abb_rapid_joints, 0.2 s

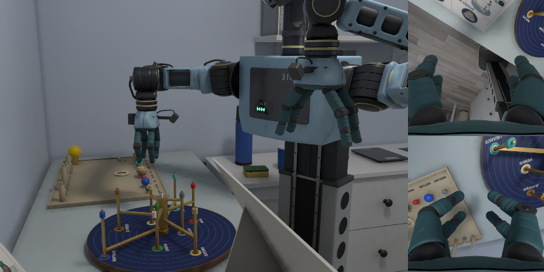R joints 80 81 -77 134 90 -92 11, 354 -277 158, 2 1 -100, 75 66 2, 34, tips 19 -25 131, 19 25 131, -19 25 131, -19 -25 131. L joints 114 69 -85 120 -68 109 -35, 371 262 307, 0 0 -100, 0 -100 0, 112, tips 19 66 131, 19 -66 131, -19 -66 131, -19 66 131. Torso joints 719. Base. Camera 1007 615 448, -69 -70 -21, -71 70 0
T_ROB_R: MoveAbsJ [80.3,80.8,-77.4,133.6,90.3,-92.3,11.5], vmax, fine, tool0;
T_ROB_R: g_MoveTo 33.9;
T_ROB_R: Set_thumb [19.0,-25.1,131.4];
T_ROB_R: Set_index [18.6,25.0,130.8];
T_ROB_R: Set_middle [-18.6,24.9,130.7];
T_ROB_R: Set_ring [-18.6,-25.2,131.2];
T_ROB_L: MoveAbsJ [113.8,68.6,-85.1,119.7,-68.1,108.7,-34.8], vmax, fine, tool0;
T_ROB_L: g_MoveTo 111.7;
T_ROB_L: Set_thumb [18.6,66.1,131.0];
T_ROB_L: Set_index [18.6,-66.1,131.1];
T_ROB_L: Set_middle [-18.6,-66.1,131.1];
T_ROB_L: Set_ring [-18.6,66.1,131.0];
Set_torso [719.1];
Set_base [0.0,0.0,0.0];

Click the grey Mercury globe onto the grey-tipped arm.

T_ROB_R: MoveAbsJ [78.1,98.1,-77.6,135.4,91.2,-89.1,-3.0], vmax, fine, tool0;
T_ROB_R: g_MoveTo 34.3;
T_ROB_R: Set_index [18.6,25.7,130.9];
T_ROB_R: Set_middle [-18.6,24.6,130.7];
T_ROB_R: Set_ring [-18.6,-25.8,131.2];
T_ROB_L: MoveAbsJ [113.8,68.5,-85.1,119.7,-68.2,108.7,-34.9], vmax, fine, tool0;
Set_base [-0.1,0.1,0.0];
